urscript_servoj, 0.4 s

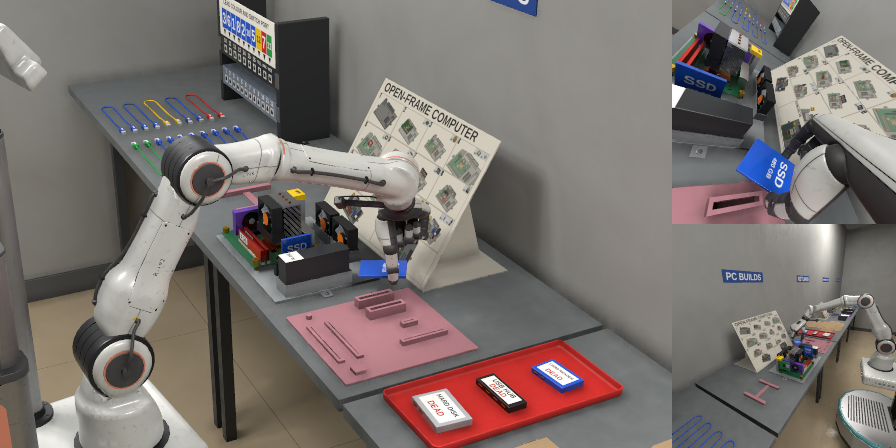R joints 4 23 86 22 60 -92, 718 69 868, 6 -3 -100, 63 78 2, 42, tips 21 22 177, 21 107 178, 9 63 90, -15 60 80, -31 60 72. Torso joints 324. Base. Camera -474 -1521 1888, 50 76 -42, 84 -55 0
servoj([0.0720, 0.4042, 1.4977, 0.3789, 1.0431, -1.5998])
rq_move(177)
set_thumb([0.021, 0.022, 0.177])
set_index([0.021, 0.107, 0.178])
set_middle([0.009, 0.063, 0.090])
set_ring([-0.015, 0.060, 0.080])
set_little([-0.031, 0.060, 0.072])
set_torso([0.324])
set_base([0.000, 0.000, 0.0000])

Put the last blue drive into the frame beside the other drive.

servoj([0.0710, 0.2553, 1.7032, 0.3426, 0.7755, -1.2073])
rq_move(205)
set_thumb([0.022, 0.042, 0.174])
set_index([0.023, 0.088, 0.175])
set_ring([-0.015, 0.061, 0.079])
set_base([0.000, 0.000, -0.0001])
